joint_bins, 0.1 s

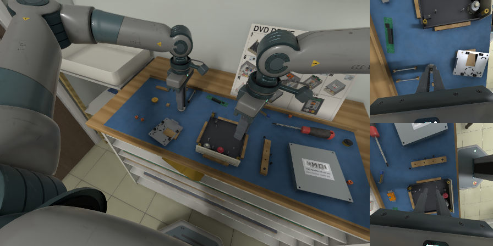R joints 106 19 -101 116 -79 78 23, 481 -14 94, 0 0 -100, -95 31 0, 24. L joints 102 44 -107 111 -85 79 -26, 570 234 41, 0 0 -100, -100 1 0, 11. Torso joints 590. Camera 127 31 511, 59 25 -77, 39 -92 0

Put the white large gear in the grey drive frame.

129 133 125 120 129 129 136 49 132 127 130 130 133 132 130 0 128
